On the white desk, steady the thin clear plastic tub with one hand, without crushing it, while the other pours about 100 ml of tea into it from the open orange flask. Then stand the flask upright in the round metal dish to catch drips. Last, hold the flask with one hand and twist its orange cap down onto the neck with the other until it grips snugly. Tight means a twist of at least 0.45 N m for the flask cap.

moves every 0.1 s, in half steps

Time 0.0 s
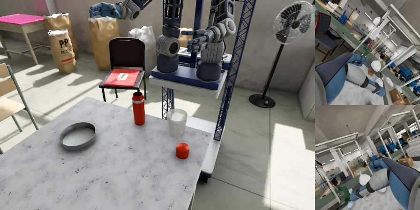C535 R448534456512509401404476486081t513490603i518589604m503590605r489590602e527505549 L526551425401498488488488598080t513510603i518411604m503411605r489410602e580504522

R501498503 L501498503
Lt500501500i500498500
Lt500507497i500492496m500495498r500498499
Lt500514493i500486492m500490494r500492496
Lt499517489i500481487m500483488r500488493
Lt500514488i500485489m500487490r500483488
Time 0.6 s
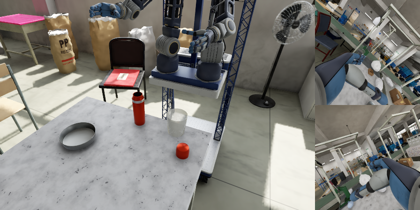C535 R448534456512510401404476486081t513490603i518589604m503590605r489590602e527505549 L526551425401498488488487598080t512528593i518394594m503395595r489398595e580504522

Lt499508492i500491492m500491493
Lt500504496i500496496m500494496r500492493
Lm500496497r500496497
Lt501501499i500499499
R501504503500498500500 L502502501501500498500r500499499
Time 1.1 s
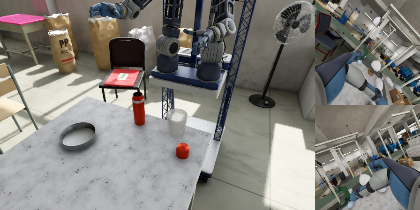C535 R448534456512509401404476486081t513490603i518589604m503590605r489590602e527505549 L526551425401498488488487598080t513531589i518390590m503390591r489389588e580504522

R503514503501494498500 L504508499504500495500
R504532506503488497500 L505520497510500491500
R506550508505480497500 L508532496515502486500
R508566509508474496500 L510544495519502481500
R508580509508470494500 L511550493523500476500
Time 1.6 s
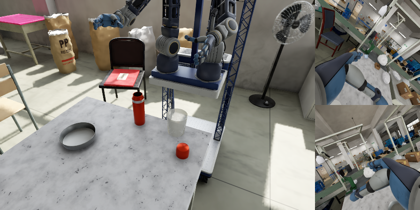C535 R450548457529514405407480469081t513490603i518589604m503590605r489590602e520504545 L528560423401513489486476596080t513531589i518390590m503389591r489389588e580504520

R508590509508470494500 L513552492524500474500
R508594509508472494500 L515554492524502474500
R508596509508474496500 L522554493522500474500
R508600509506474496500 L529552491520498473500
R508600509506474496500 L534552493520498471500
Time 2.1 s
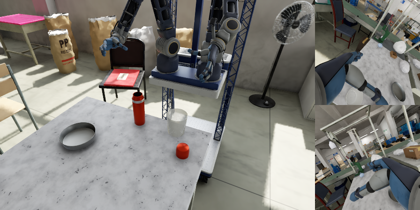C535 R453575460553518417418487445081t513490603i518589604m503590605r489590602e496507530 L534576421408539494478460589080t513531589i518390590m503389591r489389588e579504515

R508600507508476496500 L539550492518496470500
R508600507508476496500 L541548491517494470500
R506600506506478496500 L544548489515496469500
R506600506506480496500 L551546488513496468500
R506600506505480497500 L557544488512494466500
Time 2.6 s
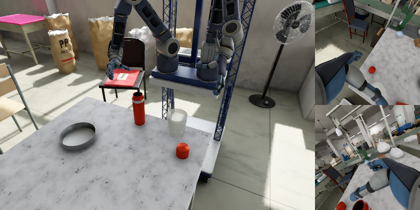C535 R455603462570520431431494428081t513490603i518589604m503590605r489590602e470521516 L547591417423564498461457581080t513531589i518390590m503389591r489389588e577504508

R504600506505480497500 L560542484508494465500
R505600504505482497500 L563540481505494466500
R508598503505484497500 L567536476503496465500
R510598501505486497500 L568532473500496464500
R513592498504488499500 L568532468495498465500
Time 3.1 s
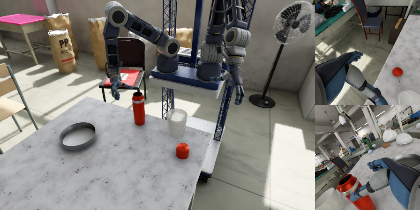C535 R458634462581521445444499417081t513490603i518589604m503590605r489590602e447548505 L567603410452587496444472578080t513531589i518390590m503389591r489389588e576505496

R514580496503492499500 L566528461492500468500
R514558496 L563526456488502468500
R512536496 L557524452482506471500
R508518496 L547524448479510476500
R503506499 L538524445477514482500
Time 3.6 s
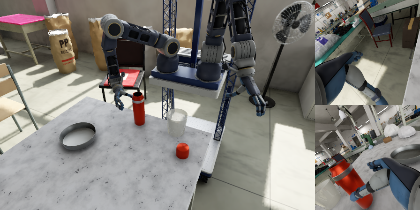C535 R460644461582520446445500416081t513490603i518589604m503590605r489590602e443557502 L581610397472595485445497583080t513531589i518390590m503389591r489389588e573508485

L524524447477518488500
R501498503 L510526453477520494500
R501498503500498500500 L495528460477524501500
L486528468478526507500
L479530476481526513500
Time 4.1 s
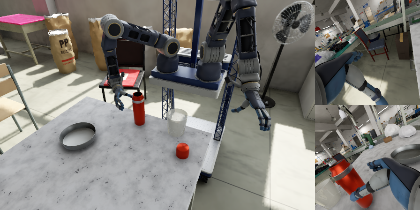C535 R460644461582520447446500416081t513490603i518589604m503590605r489590602e443557502 L581618384468590472464516592080t513531589i518390590m503389591r489389588e580514470

L470530483484526516500
L466530495489526520500
L465530503493526521500
L463528509495526521500
L463528515496526524500
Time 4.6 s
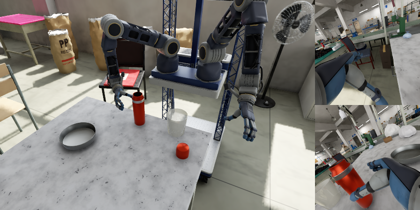C535 R460644461582520447446500416081t513490603i518589604m503590605r489590602e443557502 L570626384445580476485519597080t513531589i518390590m503389591r489389588e590522458

L464528519498526525500
L466526524502524526500
L469524530504524527500e529536470
L471522535506524525500e529536472
L473522537508524526500
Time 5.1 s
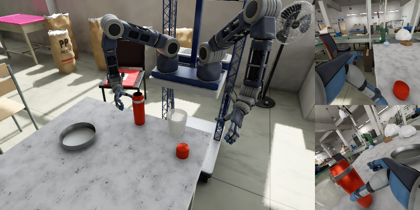C535 R460644461582520447446500416081t513490603i518589604m503590605r489590602e443557502 L560633392424564493504515599080t513531589i518390590m503389591r489389588e600532449

L474520540508524526500
L476520540509524524500
L480518542511522525500
L485514545513522525500
L490512547515522524500
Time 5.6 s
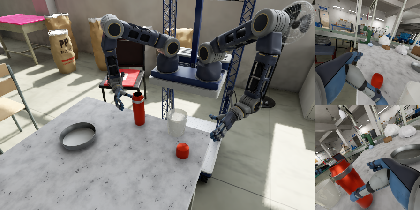C535 R460644461582520447446500416081t513490603i518589604m503590605r489590602e443557502 L554637404412543517523508597080t513531589i518390590m503389591r489389588e608543443

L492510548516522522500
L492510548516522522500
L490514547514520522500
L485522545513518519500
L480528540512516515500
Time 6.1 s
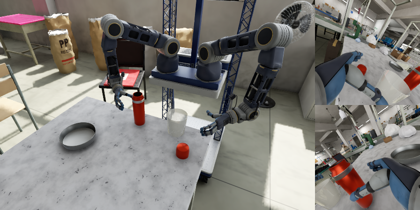C535 R460644461582520447446500416081t513490603i518589604m503590605r489590602e443557502 L550641418410522539540501592080t513531589i518390590m503389591r489389588e613554438

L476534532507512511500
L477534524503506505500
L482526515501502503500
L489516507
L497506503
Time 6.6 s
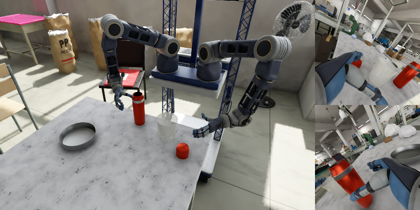C535 R460644461582520447446500416081t513490603i518589604m503590605r489590602e443557502 L545648422411517543544500590080t513531589i518390590m503389591r489389588e612564433

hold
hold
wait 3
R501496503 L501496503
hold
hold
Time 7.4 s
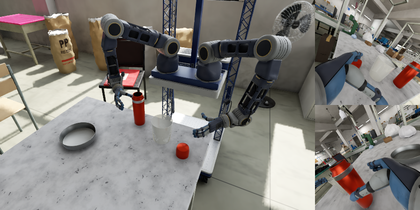C535 R460643461582520447446500416081t513490603i518589604m503590605r489590602e443557502 L545648422411517543544500590080t513531589i518390590m503389591r489389588e612564433

L498498499
L491496495
L479494489
L460494476
L442494466
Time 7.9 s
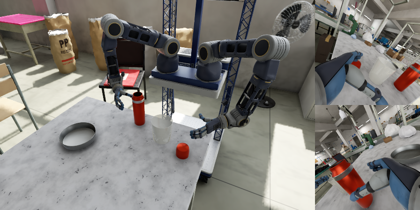C535 R460643461582520447446500416081t513490603i518589604m503590605r489590602e443557502 L540647419411517543544500590080t513531589i518390590m503389591r489389588e609564432

L435496461
L441500463
L456502474
L473504487
L489502494
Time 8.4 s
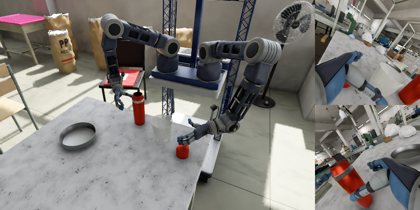C535 R460643461582520447446500416081t513490603i518589604m503590605r489590602e443557502 L527648410412517543544500590080t513531589i518390590m503389591r489389588e600566428

L498500499
hold
hold
R510504497 L492498510500494500500
R520508492 L482498521500490500500
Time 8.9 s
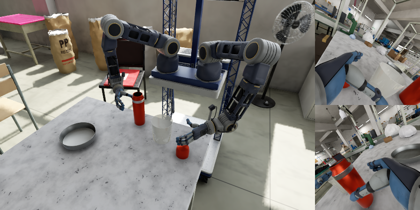C535 R462644461582520447446500416081t513490603i518589604m503590605r489590602e443557501 L525648411410517540541500591080t513531589i518390590m503389591r489389588e600566428

R530514487 L468500531500484500500
R538516481 L456504538500482500500
R544514475 L450512536500488500500
R544512475 L451518528500494500500
R542510476e512512472 L452520522500496500500
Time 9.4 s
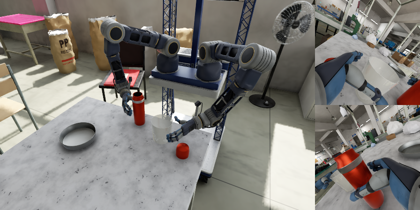C535 R472648454582520447446500416081t513490603i518589604m503590605r489590602e445561496 L512652419406517530531500595080t513531589i518390590m503389591r489389588e596571426

R537506479e514508471 L454520518
R529504482 L466516512
R518502489 L478508507
L490502505
R502500501 L499500504
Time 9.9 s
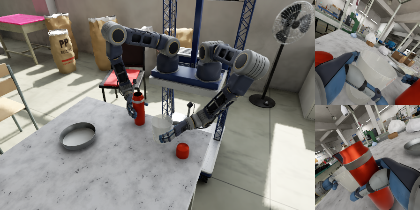C535 R478649451583520447446500416081t513490603i518589604m503590605r489590602e447563491 L505655421406517530530500595080t513531589i518390590m503389591r489389588e591577423

hold
hold
Rt500505501i500495501m500495500r500495500
hold
Ri500494501m500495500r500495500
Rt500506500i500495500m500495500r500495500
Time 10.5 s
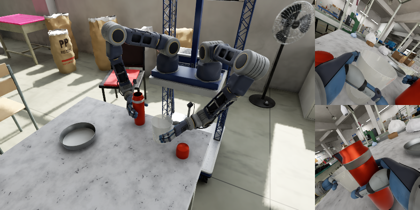C535 R478650451582520447446500416077t513494604i518583605m503585605r490585602e447563491 L505655421406517530530500595080t513531589i518390590m503389591r489389588e591577423

Rt500506500i500495500m500495500r500495500
Rt500505500i500496500m500495500r500495500
Rt500505500i500496500m500495500r500495500
Rt500506500i500496500m500495500r500495500
Rt500506500i500496500m500495500r500495500
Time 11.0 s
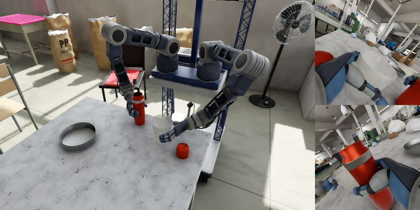C535 R478650451582520447446500416061t513503604i518576605m503577605r490577602e447563491 L505655421406517530530500595080t513531589i518390590m503389591r489389588e591577423

Rt500505500i500496500m500495500r500495500
Rt500499500i500496500m500495500r500495500
Ri500496500m500495500r500495500
Ri500496500m500495500r500495500
Ri500496500m500495500r500495500
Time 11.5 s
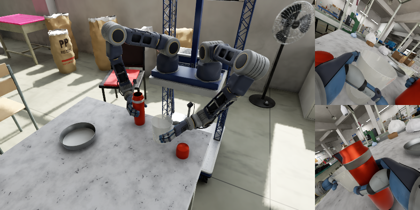C535 R478650451582520447446500416054t513503604i517570605m504569605r490570602e447563491 L505655421406517530530500595080t513531589i518390590m503389591r489389588e591577423

Ri500495500m500495500r500501500
Ri500495500m500495500r500501500
Rt500502500i500500499m500499500r500500499
Rt501517499i500493499m500496499r500498500
Rt502532495i500485497m500492497r500496500
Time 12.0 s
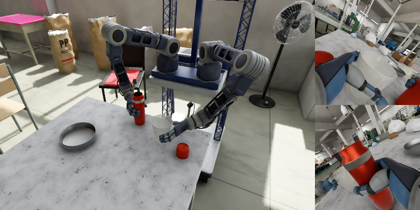C535 R478650451582520447446500416048t513505604i518566605m504566606r490570602e447563491 L505655421406517530530500595080t513531589i518390590m503389591r489389588e591577423

Rt503541490i500479495m500488496r500494500
Rt502536491i499479495m500487496r500493499
Rt502536490i499476494m500483496r500492499
hold
hold
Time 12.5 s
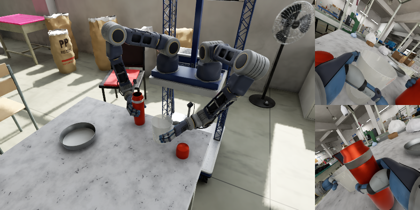C535 R478650451582520447446500416041t513511604i517564604m503565606r489568602e447563491 L505655421406517530530500595080t513531589i518390590m503389591r489389588e591577423

hold
R499490502 Lt500497503i500507505m500505504r500505504
R500482500 Lt500495504
R501470490501502504500 Li500506505m500505504r500505504
R504464476499502510500 Lt500497503i500505504m500504504r500505504
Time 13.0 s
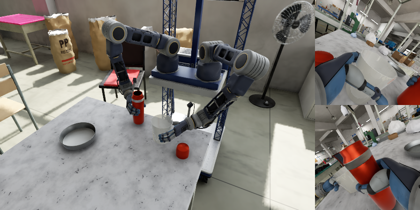C535 R478646450582521447445499416040t512511603i517564604m503563606r489568602e448559492 L505655421406517530530500595080t513528592i518396595m503394594r489394591e591577423

R505464455499502516500 Li500505504m500504504r500505504
R506468432498504525500 Lt500499501i500507504m500505503r500505504
R508476414498506531500 Lt500497502i500507504m500506504r500505503
R509484406499506534500 Lt500496503i500507504m500506504r500505503
R507488416499506535500 Lm500505503r500505503
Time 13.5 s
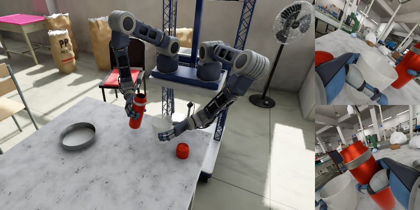C535 R479641430573539443444485418040t512511603i517564604m503563606r489568602e461549485 L505655421406517530530500595080t513524596i518405601m503402600r489401597e591577423

R507490430498504537500e553482467 Lt500496502i500505503m500505503r500504503
R505494453498504537500e548486472 Lt500496503i500505503m500505503r500504503
R506496477499502535500 Lt500495503i500506503m500505503r500505503
R503498492499502535500 Lt500496502i500505502m500505502r500506502
R503500499500500538500 Lt500501499i501500500m500506501r500506501
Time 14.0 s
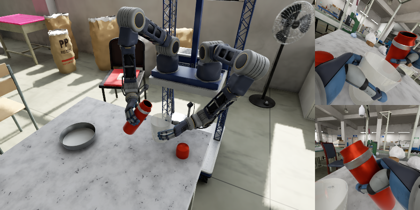C535 R480641418554559441451465420040t512511603i517564604m503563606r489568602e472545479 L505655421406517530530500595080t513519599i518411604m503409605r490409601e591577423

R503500503500500538500 Li500499500r500505501
R503498503500500536500t503536490r501492499 Lm500505500r500506501
R501496503499500534500 Lm500505500r500506500
R501496503499500529500 Lm500505500
R501496503499500521500 Lm500505500r500504500
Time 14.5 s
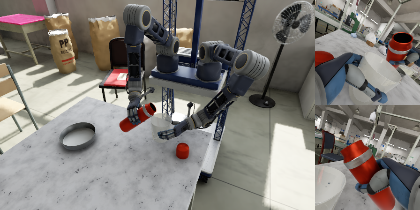C535 R480642418533573440464451421040t513511604i517564604m503563606r489567602e479542477 L505655421406517530530500595080t513520598i518410604m503417605r490418602e591577423

R499496502500500513500 Lt500497501i500501500m500501500r500501500
R499496502500500506500 Lt500495502i500502501
Li500502501
Lt499497501m500502500r500501500
hold
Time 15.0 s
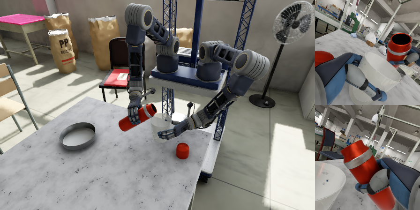C535 R479642418529575440467449421040t513511604i517564604m503563606r489567602e480542476 L505655421406517530530500595080t513518599i518411604m503416605r490418602e591577423

Lr500502500
hold
R500494506500500506500
R497494514499498515500
R497492516499496523500t501536490i500477495m501486494
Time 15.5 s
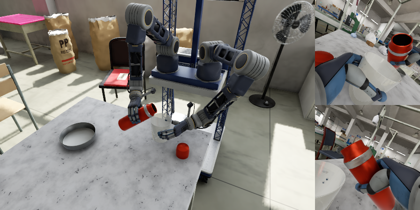C535 R479641419526576440470447421040t513511604i517564604m503563606r489567602e481541476 L505655421406517530530500595080t513518599i518411604m503417605r490419602e591577423

R497492514499498527500
R497492509499498527500
R498492506499498527500
R499492504499500523500
R499492502501502517500
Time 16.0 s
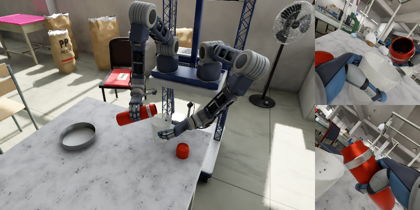C535 R478640421508579439485441421040t513511604i517564605m504563606r490567602e485539475 L505655421406517530530500595080t513518599i518411604m503417605r490419602e591577423

R501492503501500515500
R501492503499500516500
R499492502499500515500
R501492503500500513500
R501492503501500511500
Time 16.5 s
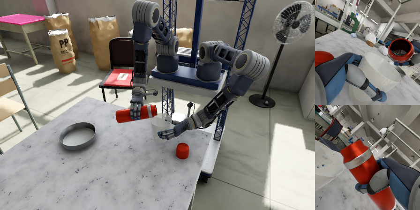C535 R477639421497579439493439421040t513511604i517564605m504563606r490567602e488538475 L505655421406517530530500595080t513518599i518411604m503417605r490419602e591577423

R501494503500500506500
R501496503500500506500
R501496503500500506500
R501494503501500504500
R501494503501500504500
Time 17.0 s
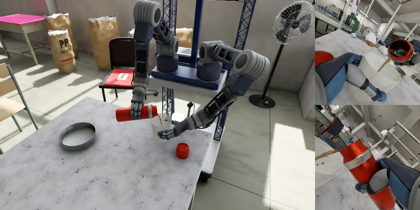C535 R477639421493579439496439421040t513511604i517564605m504563606r490567602e490538475 L505655421406517530530500595080t513518599i518411604m503417605r490419602e591577423

hold
hold
hold
hold
hold
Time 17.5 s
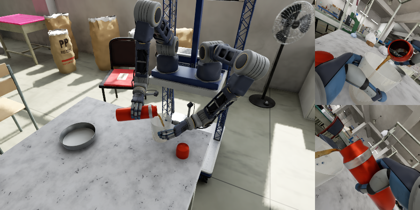C535 R477639421492579439497439421040t513511604i517564605m504563606r490567602e490538475 L505655421406517530530500595080t513518599i518411604m503417605r490419602e591577423

R501496503499500502500
R501496503499500504500t500536490r500492498
R501494503501500504500
R501494503501500504500
R499494502501500504500
